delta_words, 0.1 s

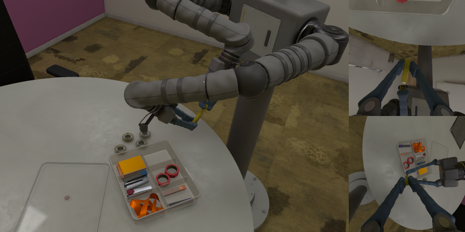R 142 644 813, -37 87 -34, -84 -46 -28, 8. L 96 715 796, 72 65 24, -30 -1 95, 16. Camera 916, 3 65 76, 100 -5 0

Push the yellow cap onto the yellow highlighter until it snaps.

R left 3 down 6 near 1 close 8 L close 16
